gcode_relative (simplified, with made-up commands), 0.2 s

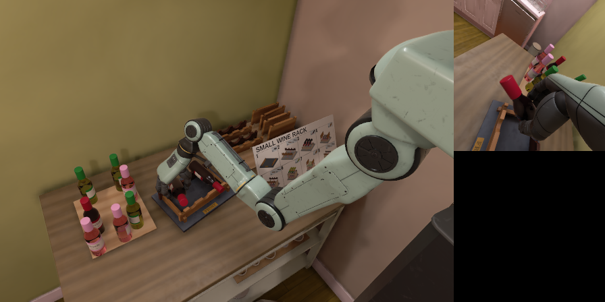R 527 260 147, 3 -15 -99, -2 99 -15, 40, tips 20 27 148, 30 85 150, 7 86 150, -13 52 67. Base. Camera -141 429 1012, 63 -34 -70, -42 -91 6

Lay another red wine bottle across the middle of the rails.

G91 G1 X11.9 Y-15.2 Z-1.0 A-4.3 B-5.5 C4.7 S24.7
